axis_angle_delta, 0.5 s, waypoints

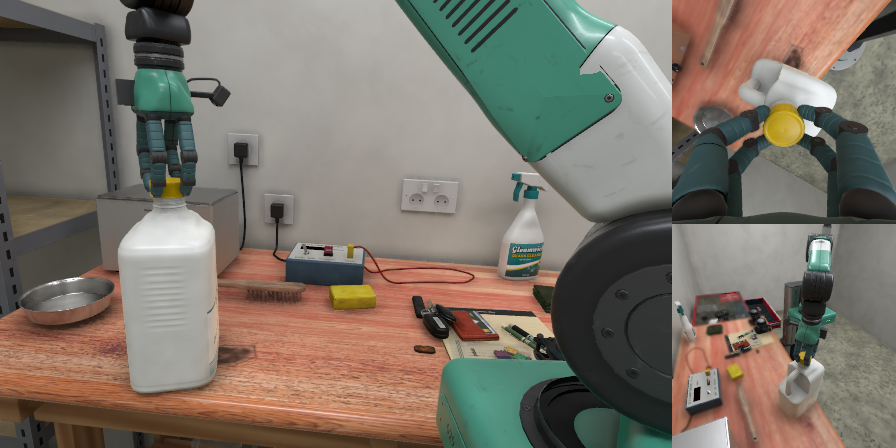R 491 -348 278, 0 0 -100, -55 83 0, 29, tips 19 -22 146, 18 23 146, -18 20 146, -18 -21 146. Camera 269 215 381, -3 -97 -26, -100 2 4

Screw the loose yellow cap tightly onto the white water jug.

position: 0.0 0.0 -1.0; gripper: 3.8; thumb: 0.0 -0.6 0.0; index: 0.0 0.5 0.0; middle: 0.0 0.5 0.0; ring: 0.0 -0.6 0.0
